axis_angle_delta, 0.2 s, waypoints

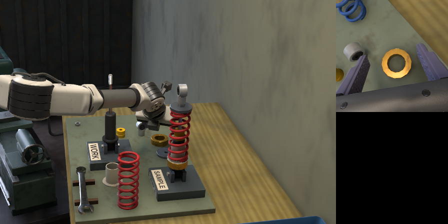R 829 119 74, 20 65 -73, 95 -30 -1, 74. Base. Camera 709 -1298 798, 9 90 -43, 100 -8 5

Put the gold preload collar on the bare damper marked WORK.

position: 0.0 0.0 -2.3
base: 0.0 0.0 0.0
